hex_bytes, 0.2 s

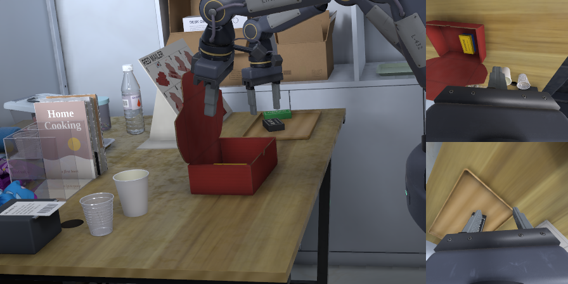R 104 451 1978, 0 100 0, -85 0 -53, 70. L -37 319 1434, -18 95 24, -36 17 -92, 0. Base. Camera 1296, -3 26 96, 100 10 0

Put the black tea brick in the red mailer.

6A069D84B8027EE9DB5CC7FF7FB801800800800F82800800800
